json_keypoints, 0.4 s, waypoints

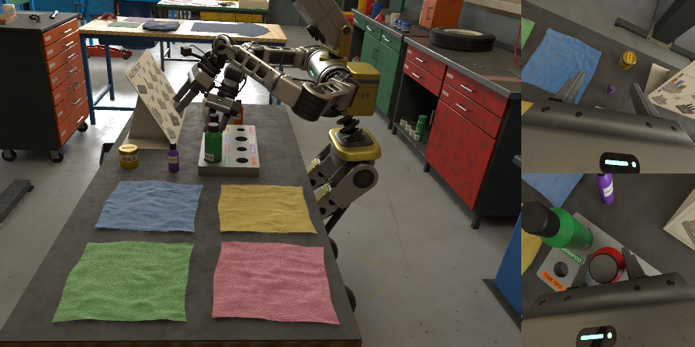R 471 225 919, 33 37 -87, 74 -67 0, 48. L 565 360 1061, 63 11 -77, 17 -99 0, 82. Base. Camera 422 1596 1474, -8 -89 -46, -100 6 6
{"right": {"points": [431.2, 180.5, 1022.6, 445.9, 248.0, 918.7, 496.4, 202.0, 918.4]}, "left": {"points": [488.8, 346.8, 1152.6, 573.5, 309.4, 1060.8, 556.2, 409.8, 1060.4]}, "base": [0.0, 0.0, 0.000]}

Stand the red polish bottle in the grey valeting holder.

{"right": {"points": [430.6, 179.8, 1013.6, 447.0, 245.8, 909.7, 494.1, 202.9, 909.5]}, "left": {"points": [488.5, 347.0, 1152.7, 573.1, 309.5, 1060.9, 555.8, 409.9, 1060.5]}, "base": [-0.1, 0.0, 0.000]}
